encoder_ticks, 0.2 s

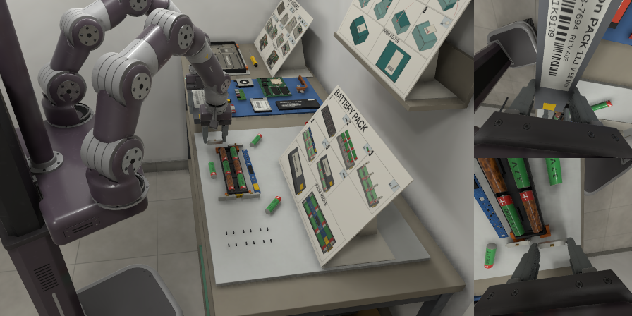R joints -24 21 38 84 11 32 -50, 444 3 56, 6 14 -99, -90 43 1, 51. L joints 2 32 23 82 22 55 -132, 472 133 87, -15 -31 -94, 90 -43 0, 59. Torso joints 687. Base. Camera -123 -879 781, 48 63 -61, 82 -58 4
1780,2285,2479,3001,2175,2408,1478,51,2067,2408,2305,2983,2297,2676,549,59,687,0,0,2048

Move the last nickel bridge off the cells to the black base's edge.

1774,2307,2480,2988,2164,2403,1492,47,2067,2408,2305,2983,2296,2676,549,49,687,0,0,2048
